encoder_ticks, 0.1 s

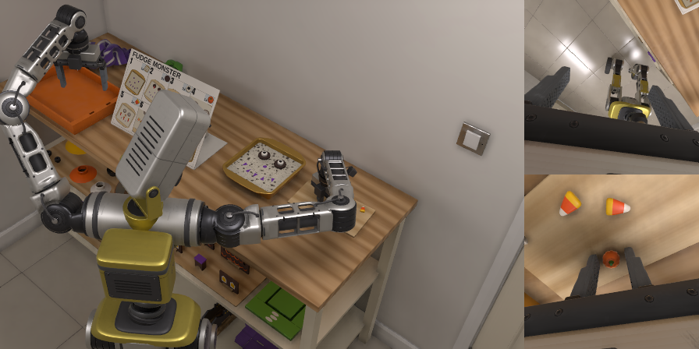R joints 103 80 -115 87 -87 78 -125, 403 -500 23, -1 0 -100, -75 -66 1, 36. L joints 157 29 -128 66 140 -115 29, 396 240 454, 0 0 -100, 0 -100 0, 110. Torso joints 391. Base. Camera -1020 -341 1477, 73 3 -68, 8 -100 4
3219,2953,737,3036,1057,2935,628,36,3832,2374,593,2799,3641,738,2378,110,391,0,0,2048

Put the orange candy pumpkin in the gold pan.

3218,2951,737,3036,1058,2935,629,17,3832,2374,593,2799,3641,738,2378,110,391,0,0,2048
